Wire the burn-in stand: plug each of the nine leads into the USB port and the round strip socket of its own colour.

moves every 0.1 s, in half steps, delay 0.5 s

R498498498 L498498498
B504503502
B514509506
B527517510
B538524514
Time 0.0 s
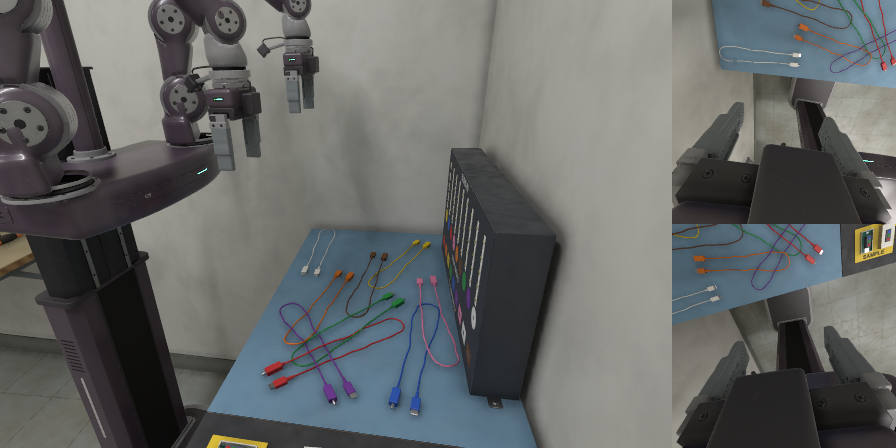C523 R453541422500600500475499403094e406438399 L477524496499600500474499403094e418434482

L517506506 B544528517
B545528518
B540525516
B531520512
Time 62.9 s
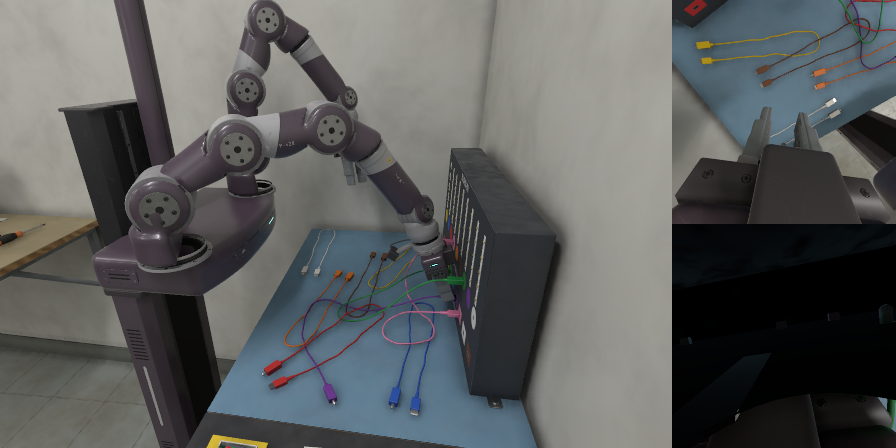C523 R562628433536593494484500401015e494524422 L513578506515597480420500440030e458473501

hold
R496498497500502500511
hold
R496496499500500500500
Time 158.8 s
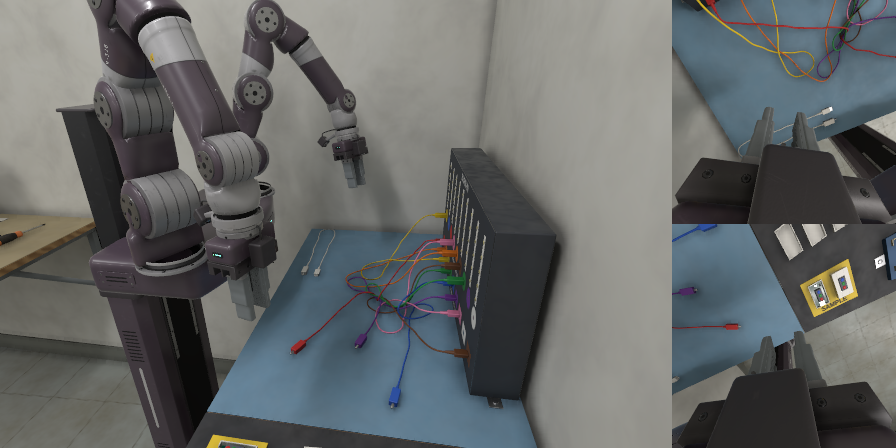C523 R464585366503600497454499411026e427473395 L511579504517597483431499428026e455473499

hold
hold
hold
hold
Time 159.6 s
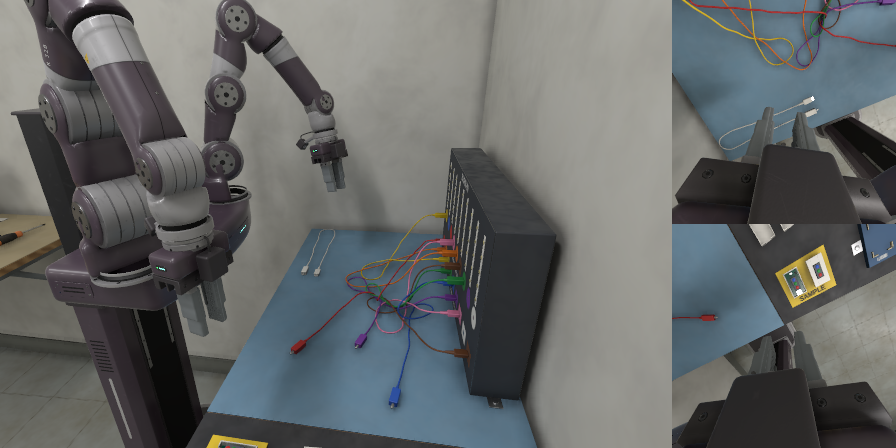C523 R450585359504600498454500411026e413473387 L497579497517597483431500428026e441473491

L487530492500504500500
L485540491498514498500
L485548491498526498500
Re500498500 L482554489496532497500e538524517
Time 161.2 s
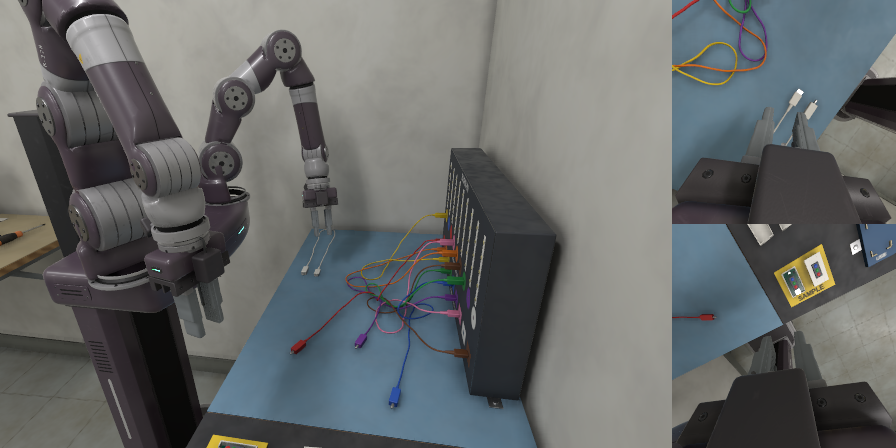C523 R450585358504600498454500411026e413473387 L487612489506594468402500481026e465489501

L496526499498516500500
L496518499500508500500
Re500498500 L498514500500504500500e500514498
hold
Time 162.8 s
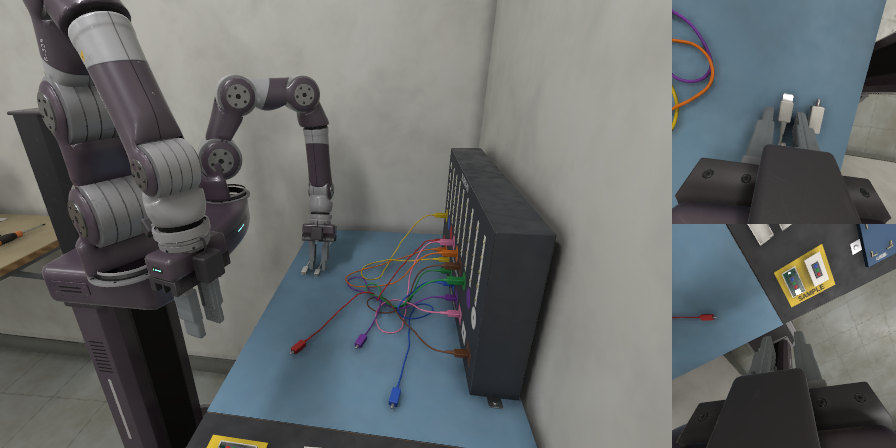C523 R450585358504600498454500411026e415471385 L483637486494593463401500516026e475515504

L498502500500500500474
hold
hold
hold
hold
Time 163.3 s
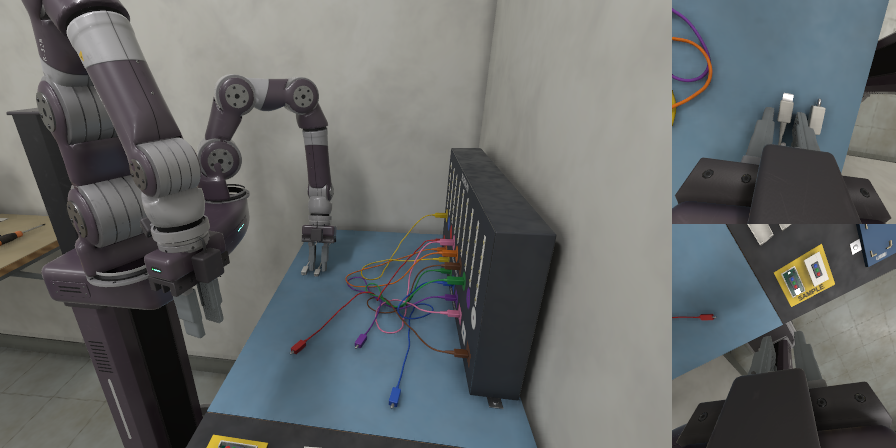C523 R450585358504600498454500411026e415471385 L483637486494593463401500516026e475516504

hold
L498484498502498500500e487484492
L500460498502494500500e470464487
L503430492500486500500e453444481
Re502500498 L506410487498476500500e445428476
Re500502500 L512400480498470500500e446420472
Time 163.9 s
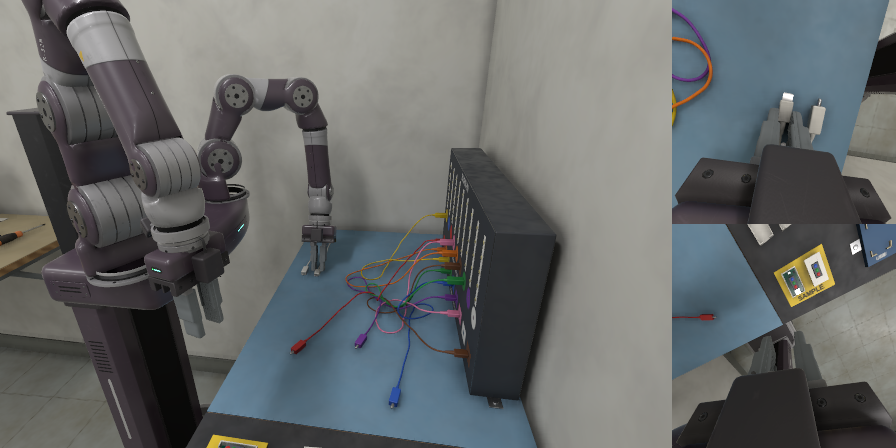C523 R450585358504600498454500411026e415471385 L483637486494593463401500516015e474516504

L519396473500468502500
L527402464498468502500
L533410453498468500500
L542424436498466500500
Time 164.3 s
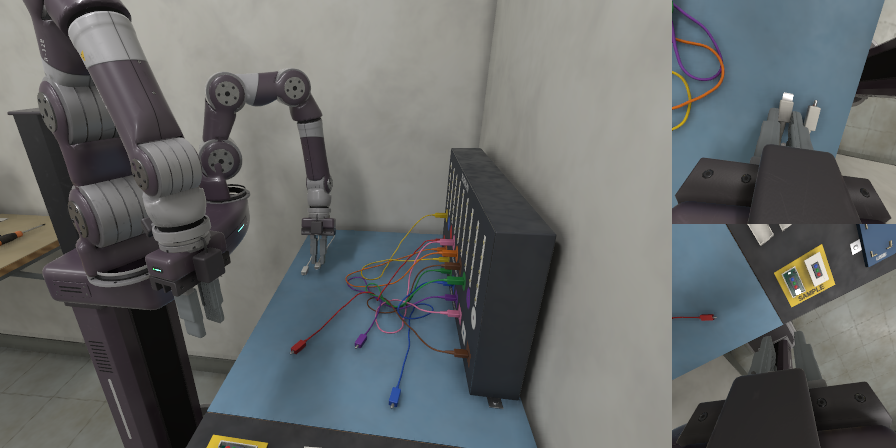C523 R450585358504600498454500411026e415471385 L483629486497593463401501510015e468508501

L550442422498466500500
L556460414496468499500
L558472411496466499500
L559480409498466498500
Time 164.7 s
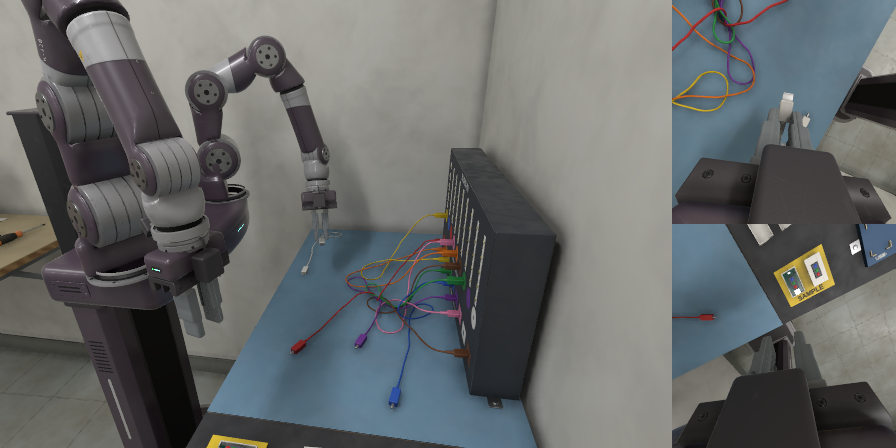C523 R450585358504600498454500411026e415471385 L488605479507593464401501483015e453488491

L559488405498468498500
L559494405496468497500
L559498405496466497500
L559504409496468499500
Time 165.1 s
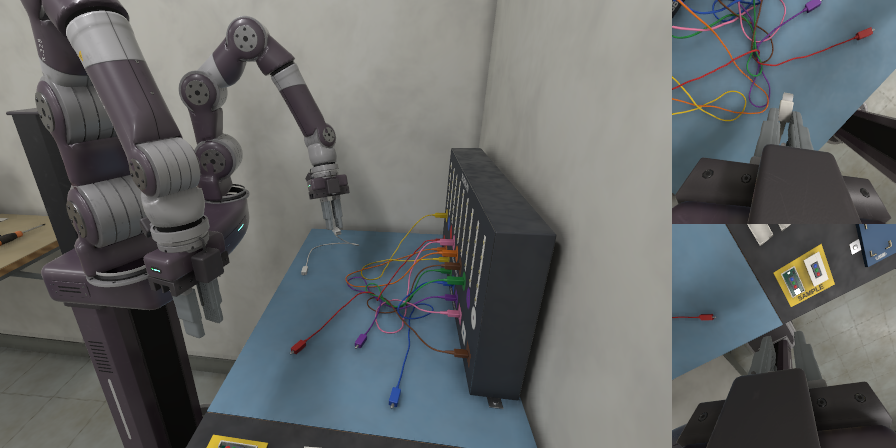C523 R450585358504600498454500411026e415471385 L497594464514593467408500462015e451483484

L561510407496468499500
L560520411498468498500
L560530415498468498500
L558542423496468497500
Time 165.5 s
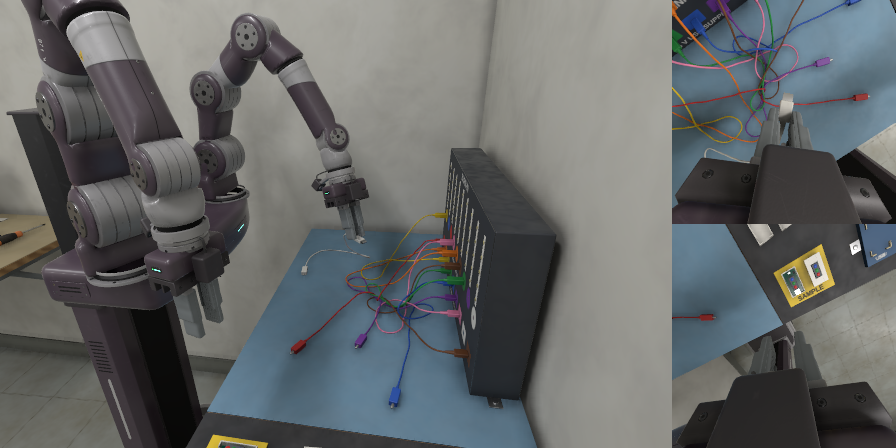C523 R450585358504600498454500411026e415471385 L510592444522593471420500440015e457484474

L556556435496468497500
L554572449498468500500
L550582460498468500500
L546576470498470498500
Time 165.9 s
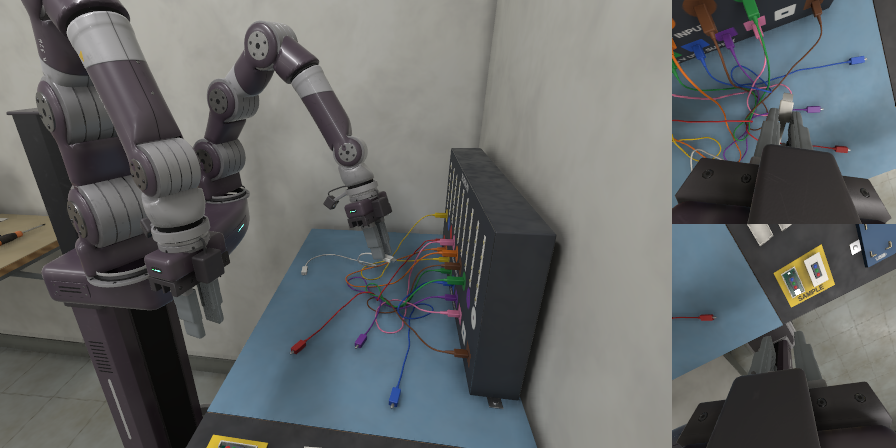C523 R450585358504600498454500411026e415471385 L524595425528593478438500422015e467490460

L541564477498474498500
L537552484498480498500
L532538489498484498500
L525522494500490498500
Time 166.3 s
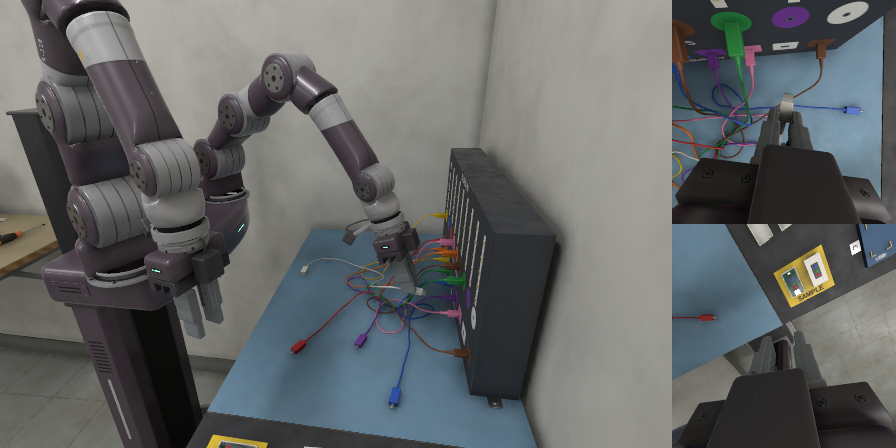C523 R450585358504600498454500411026e415471385 L537608410532593485459500409015e477506447

L517512497
L508504499
L502500502498498500500
hold
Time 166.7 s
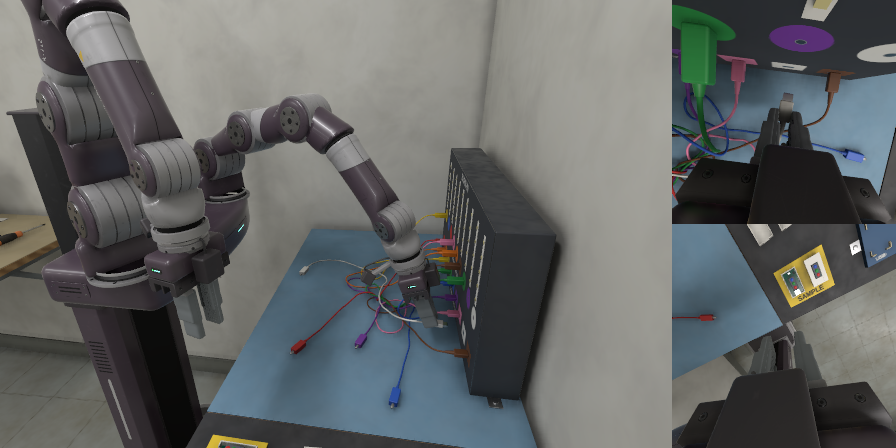C523 R450585358504600498454500411026e414471385 L546623405535593492478500403015e483524440

L498498502500500500500
hold
L504498503
L509498506
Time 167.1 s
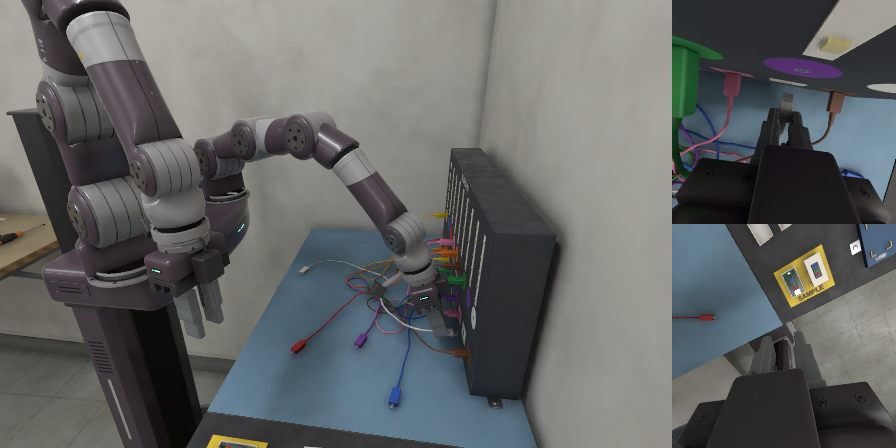C523 R450585358504600498454500411026e414471385 L551626403536593494482500402015e485530439

L509500504500500502500
L506500501
L508498501
L508496501
L508498499
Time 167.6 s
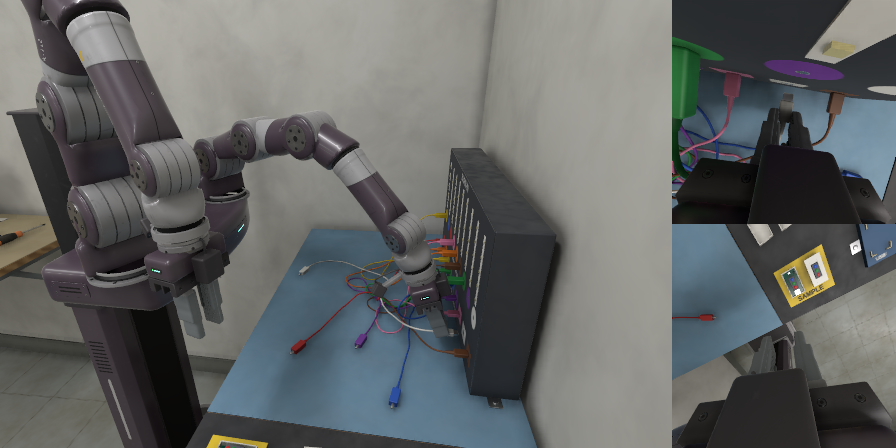C523 R450585358504600498454500411026e415471385 L551626403536593494483500402015e485531439

L510496500500500498500
L518496499499500496500
L527494497497500491500
L533492496498500489500
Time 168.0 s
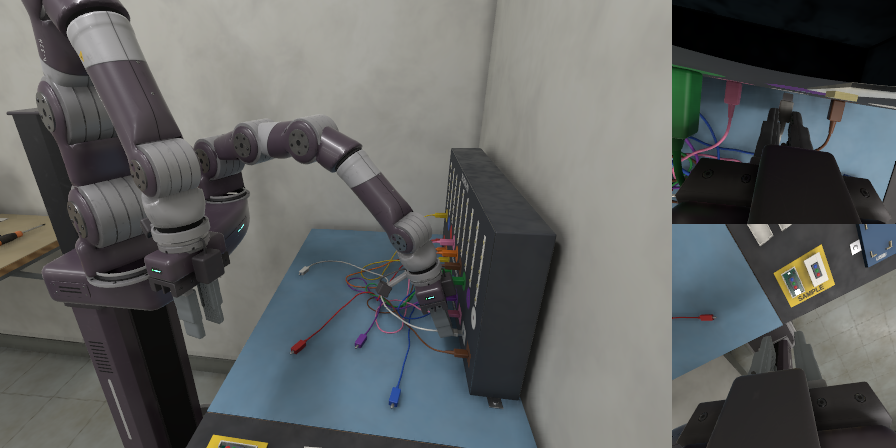C523 R450585358504600498454500411026e414471385 L553626404535593494483500402015e486533440

L540490495498500489500
L540490495496498489500
L527494497
L516496499497500493500
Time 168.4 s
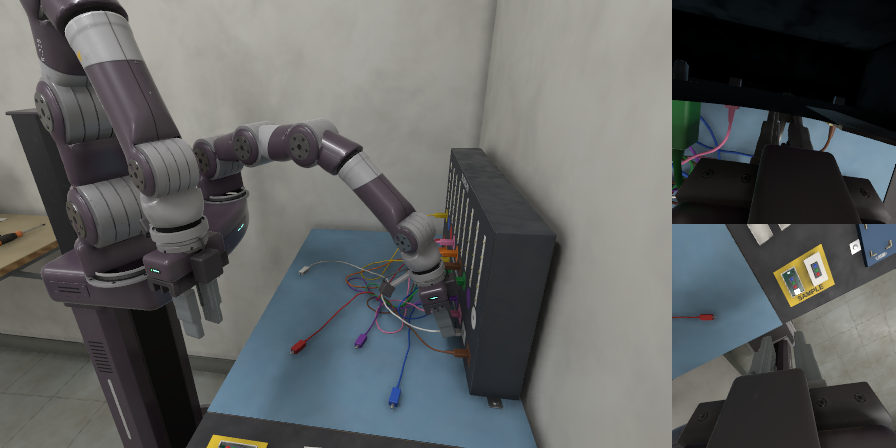C523 R449585358504600498454500411026e415471385 L554626403535594494483500402015e487535440

L506498501498500498500
L502500502500500500500
L499500504
L499500504500500500500
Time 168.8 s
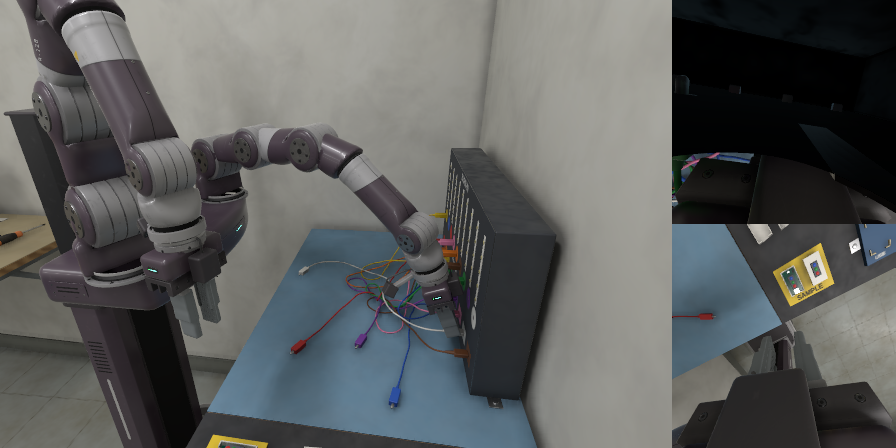C523 R449585358504600498454500411026e414471385 L556626403536593494483500401015e488537440

hold
hold
L499500504500500500511
hold
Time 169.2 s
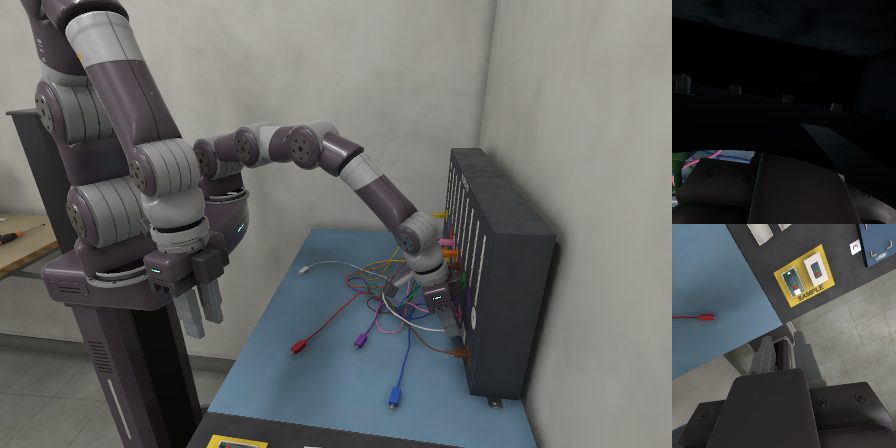C523 R450585358504600498454500411026e415471385 L556626403536593494483500401014e487535440

hold
hold
L492490501
L485476503500502500500
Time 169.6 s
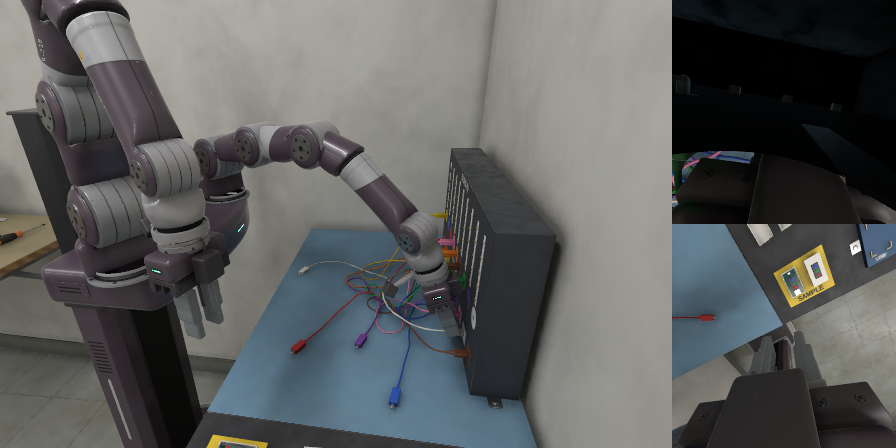C523 R450585358504600498454500411026e415471385 L556626403536593494483500401019e487535440

L479468502500510500500
L476470500500522500500
L475476494500530500500
L472482487500534500500
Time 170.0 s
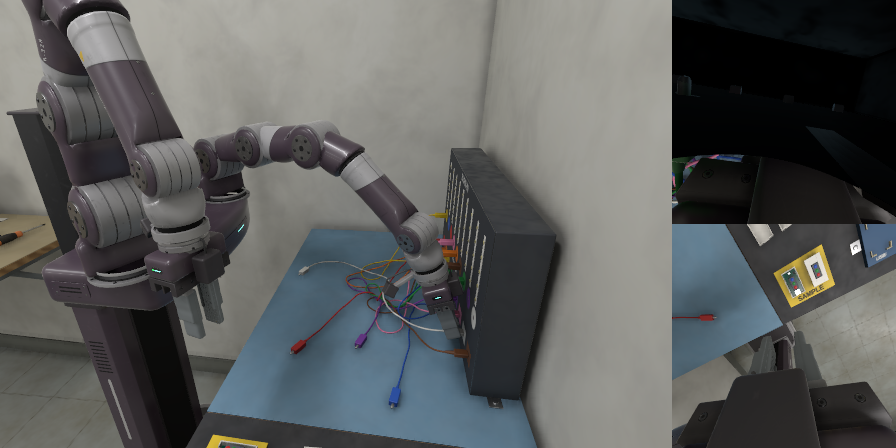C523 R450585358504600498454500411026e414471385 L556626403536593494483500401025e487534440

L469490480502536500506
L470494476502538500500
L470496474500538500500
L470500476500536500500
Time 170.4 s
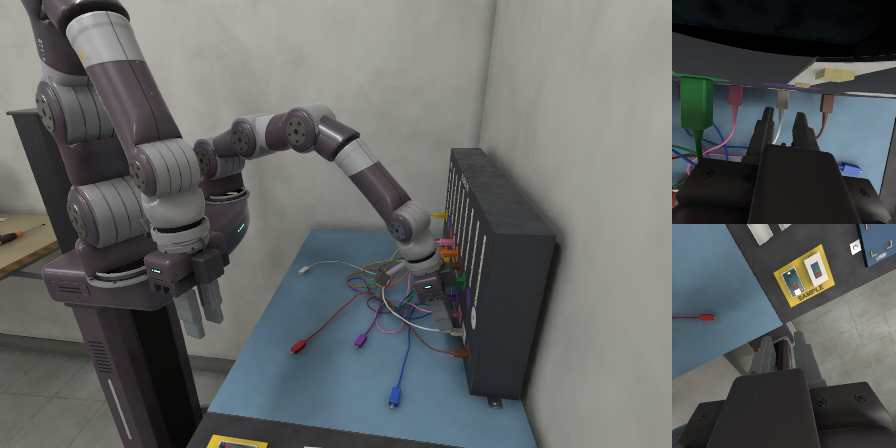C523 R450585358504600498454500411026e414471385 L552620403535593489472500404025e485527441

L472502475500536500500
L472504475500536500500
L472504475500536500500
L472504475498536500500
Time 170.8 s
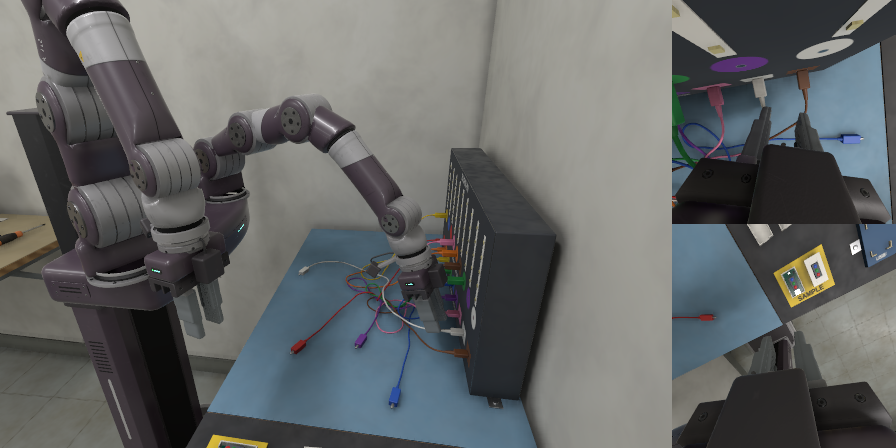C523 R450585358504600498454500411026e415471385 L546618398531593481446501416031e483522441

L472506473498538502500
L472504473500538500500
L472506475500536500500
L472506475500536500500
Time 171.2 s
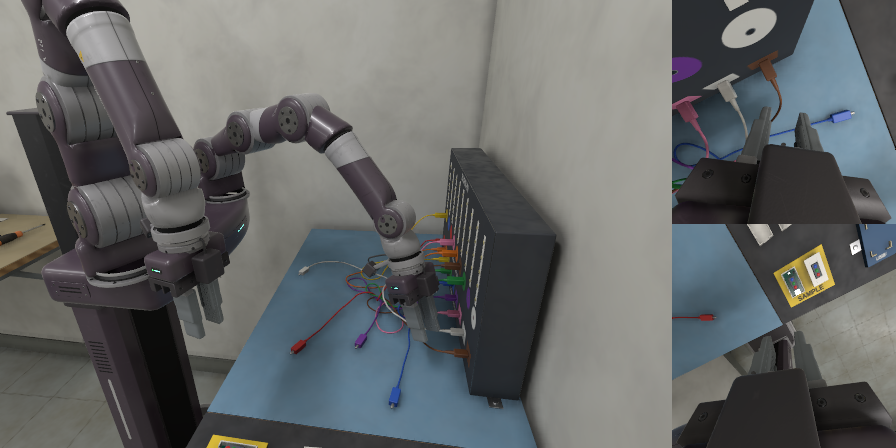C523 R450585358504600498454500411026e415471385 L539619391524593472423501437031e482522440

L472506475500536500500
L472508473500538500500
L474510475500536500500
L476510475498536500500
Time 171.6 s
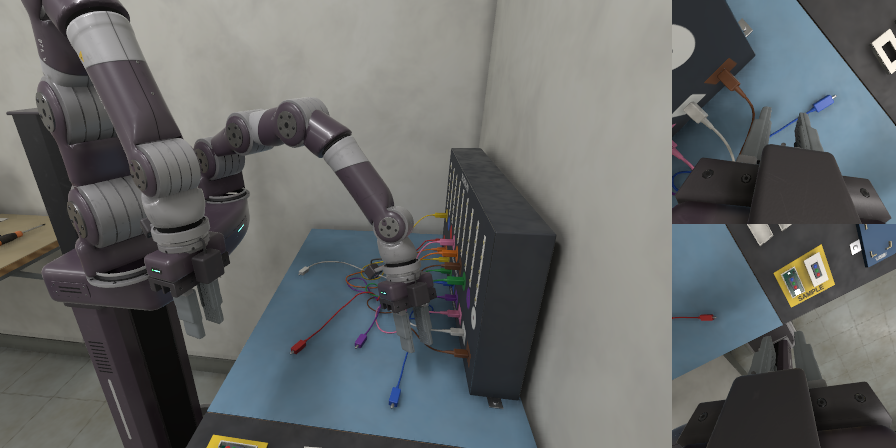C523 R450585358504600498454500411026e415471385 L533621385516593467409500458031e482524439

L476512477498534500500
L481514482500530500500
L488516490500524500500
L492516497498520502500
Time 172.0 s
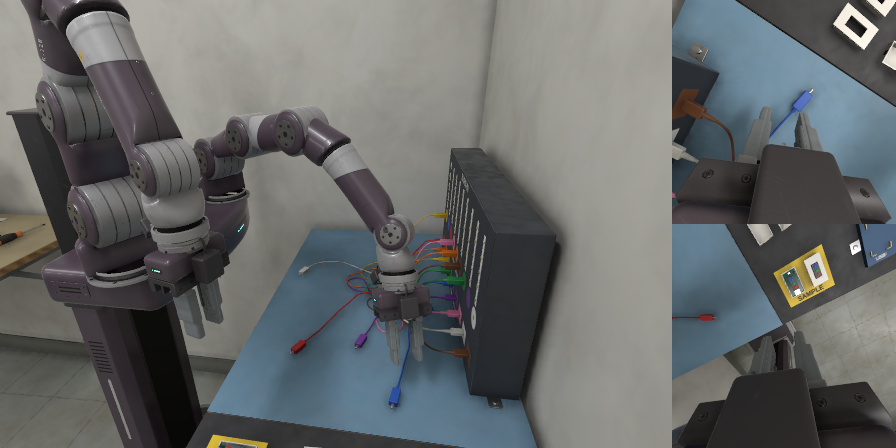C523 R450585358504600498454500411026e415471385 L527623379506593464401500485031e482528436

L496514499498514500500
L498512502500506500500
L498508502500504500500
hold
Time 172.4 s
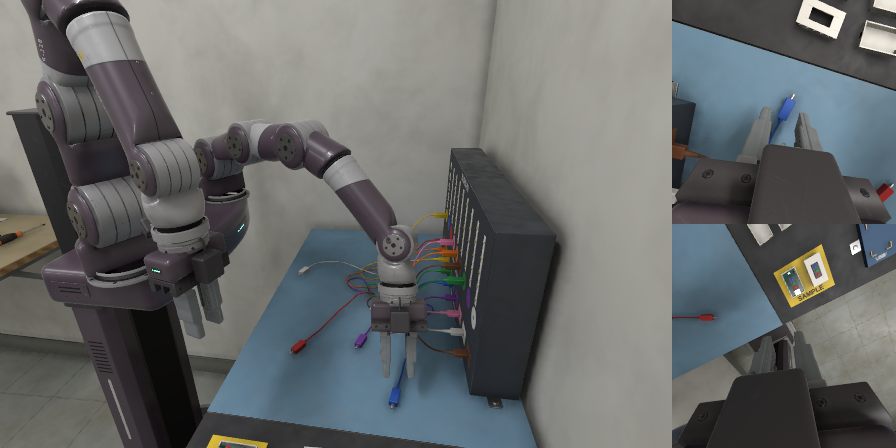C523 R450585358504600498454500411026e415471385 L523626374497593464401500510031e482534434

hold
hold
hold
hold
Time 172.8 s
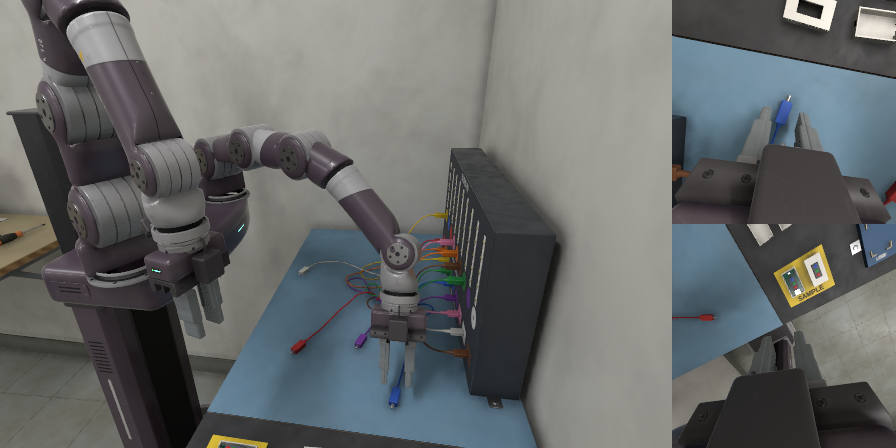C523 R450585358504600498454500411026e414471385 L522630374493593463402500519031e483539433

L499498504
hold
L497496504
hold
L498498502
L498502502
L498514502
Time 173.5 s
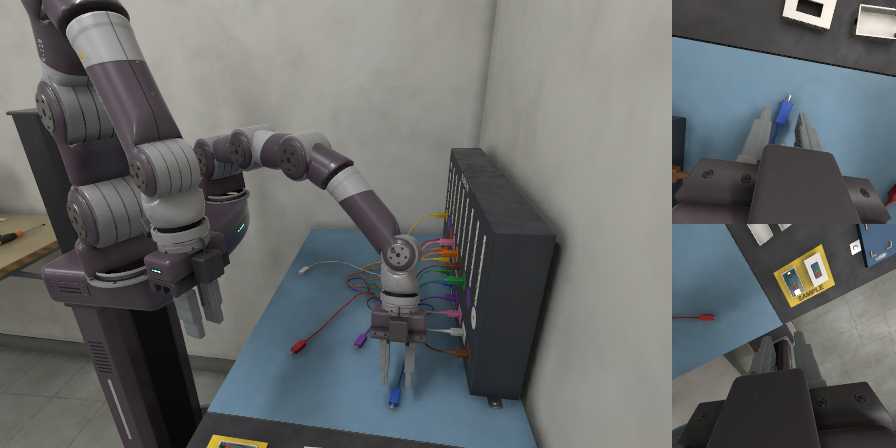C523 R450585358504600498454500411026e415471385 L523630374493593463402500520031e483539433

L498526502
L498526500
L498522502
L498516502
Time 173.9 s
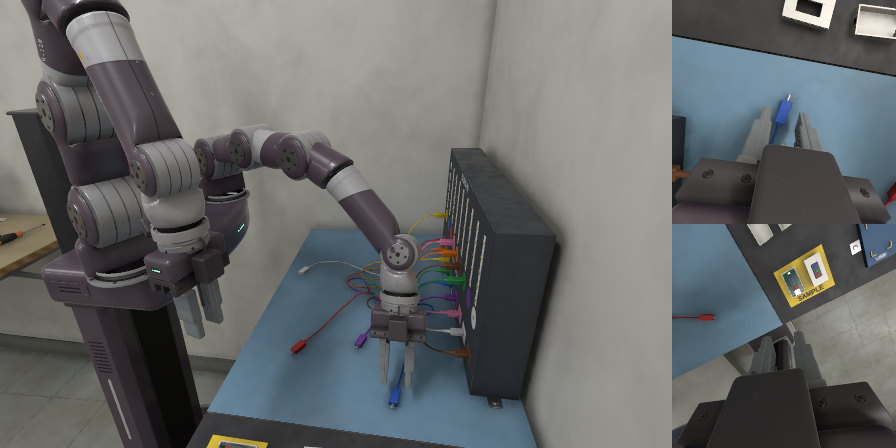C523 R450585358504600498454500411026e415471385 L522630374493593463402500520031e483539433

L498512502
L500504502
hold
hold
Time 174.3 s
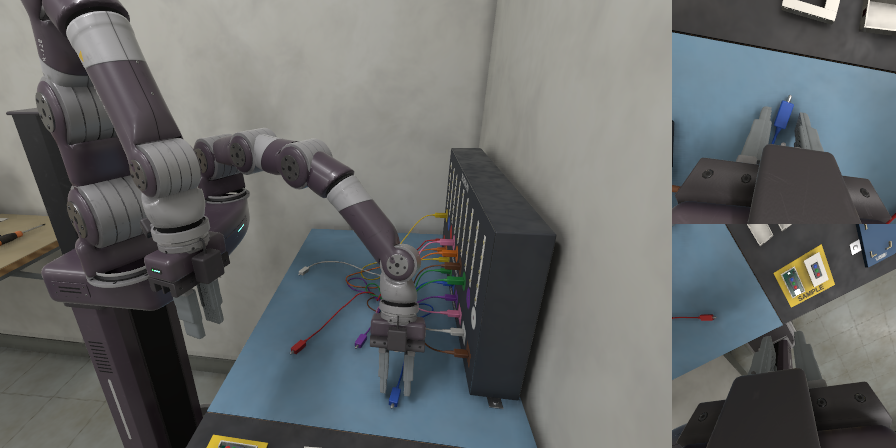C523 R450585358504600498454500411026e414471385 L522636374493593463402500520031e483544433

hold
L500504502500500500468
hold
hold
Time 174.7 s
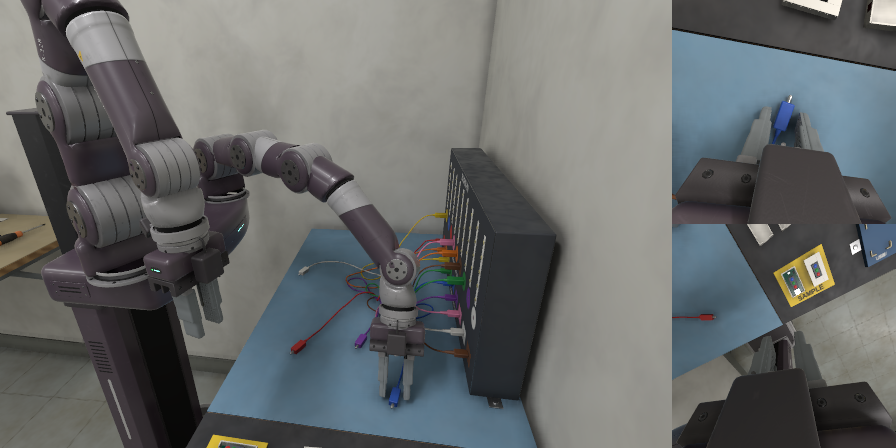C523 R450585358504600498454500411026e415471385 L522637374493593463402500520032e483546433

hold
hold
hold
L498484502
L499464506500496498500
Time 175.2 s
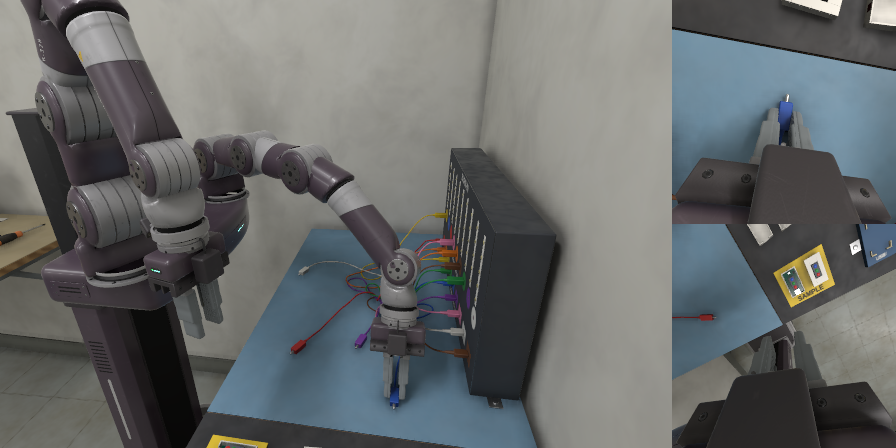C523 R450585358504600498454500411026e415471385 L522637374492593463402499520015e483546433

L497446528500486498500
L490444555500476500500
L490454581500470502500
L490472600502468502500
L499482608502466500500
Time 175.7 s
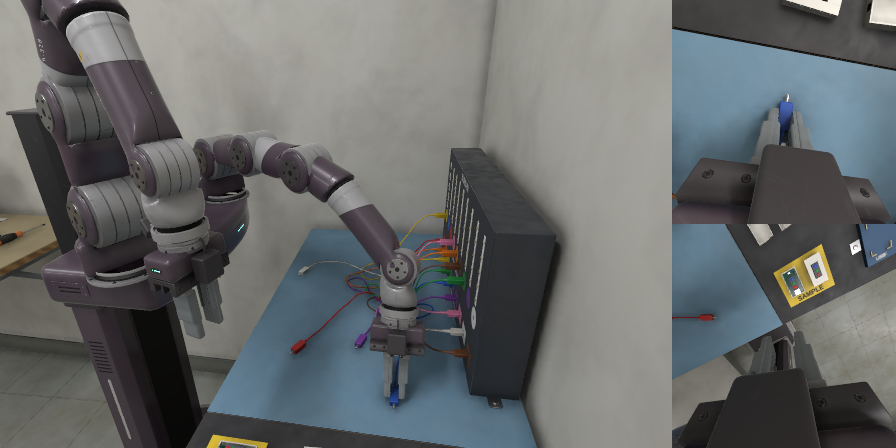C523 R450585358504600498454500411026e415471385 L522636374492593463402500520015e483545433

L507482607502466500500
L513480608502466500500
Re500502500 L518480607502466500500e509458552
L522480605502466502500
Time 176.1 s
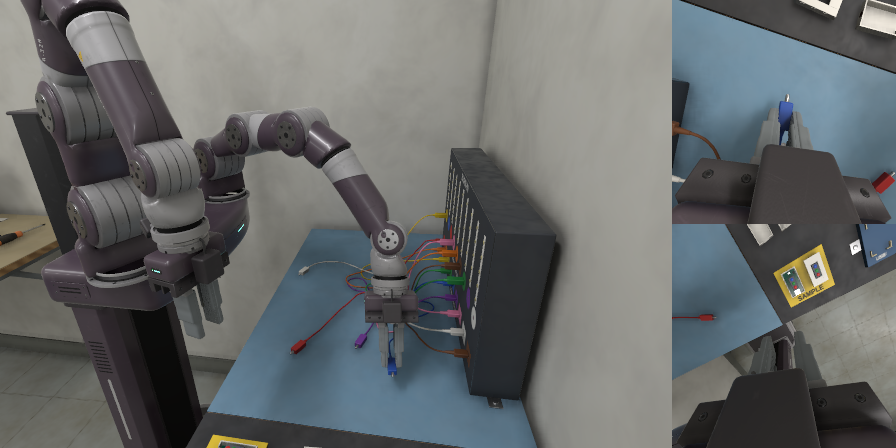C523 R450585358504600498454500411026e414471385 L521626384499592462400501503015e482526438

L526480606502466502500
L528478606502466500500
L529478603502466500500
L531478601502466500500
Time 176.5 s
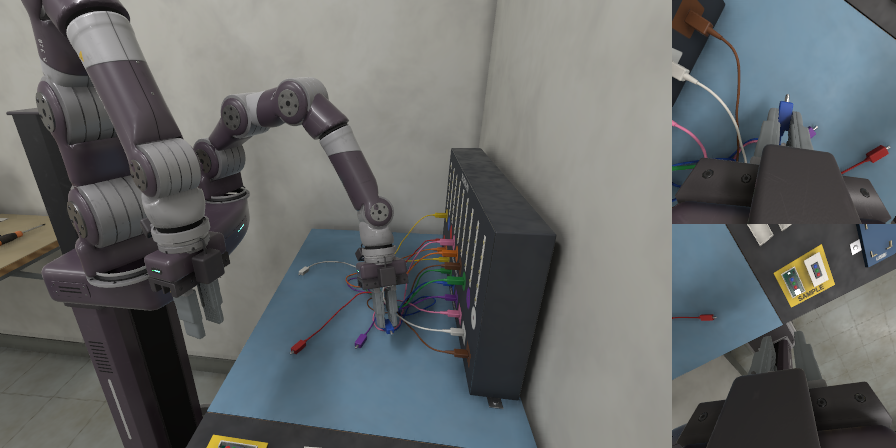C523 R450585358504600498454500411026e415472385 L523621410510593464403500474015e482511453

L533478603502466500500
L533476603502464500500
L533476601500464500500
L535476600500466498500
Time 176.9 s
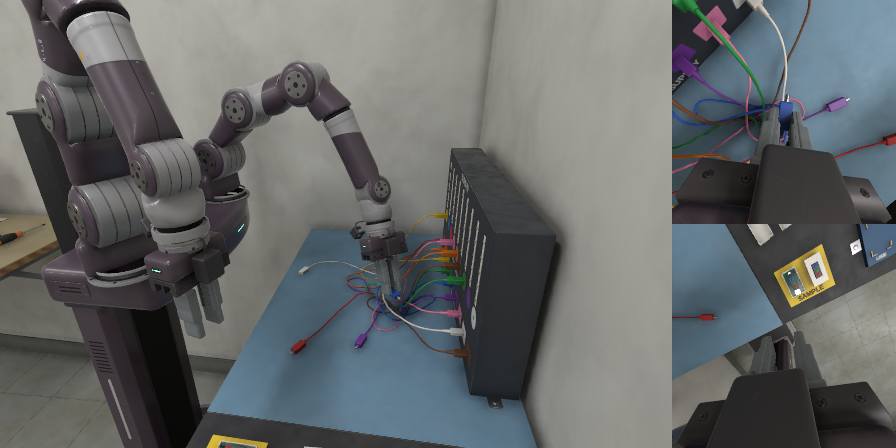C523 R450585358504600498454500411026e414472385 L529617430517593467411500453015e482506463

L537476598502466498500
L539478598502466500500
L541478599500464500500
L547478592500466500500
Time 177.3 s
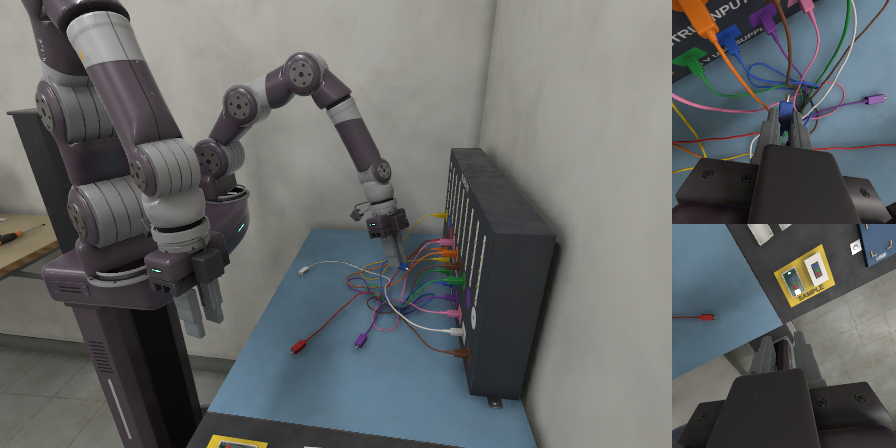C523 R450585358504600498454500411026e414472385 L536612452525593473427500432015e483502474

L552478586502468500500
L557484571502470498500
L560490553500472498500
L551498531500478498500
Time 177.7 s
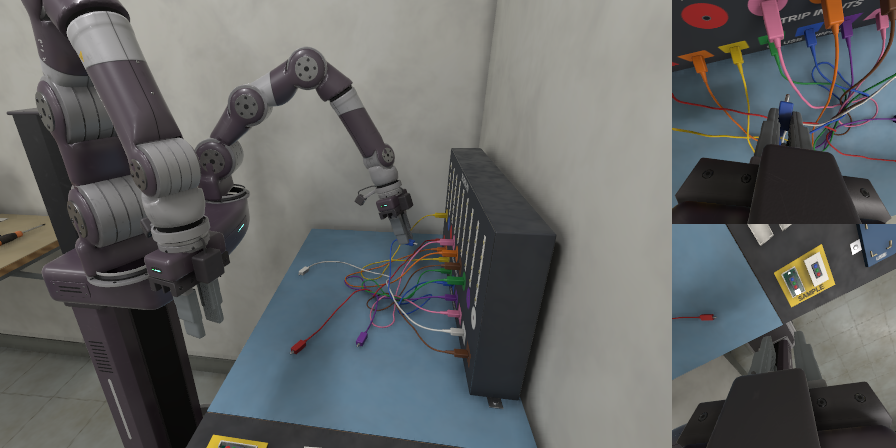C523 R450585358504600498454500411026e414472385 L544607473531593480447500415015e483500485

L542504516502484498500
L530508503
L517506497500496498500
L507502497
